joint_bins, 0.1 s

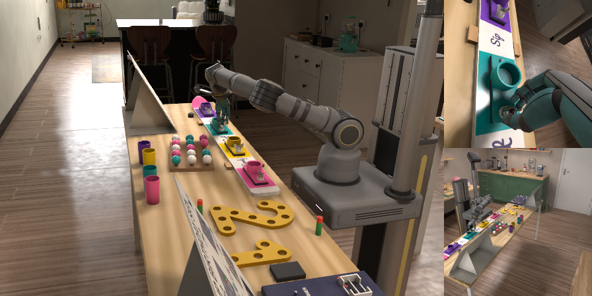R joints 8 66 -82 76 42 72 56, 328 -430 56, 11 12 -99, -68 -72 -16, 18, tips 13 24 105, 18 55 105, 4 54 105. Torso joints 429. Base. Camera 785 1143 589, -26 -89 -36, -96 27 2

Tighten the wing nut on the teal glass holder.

117 113 132 149 127 98 84 53 128 128 128 128 128 128 128 128 128 128 128 128 128
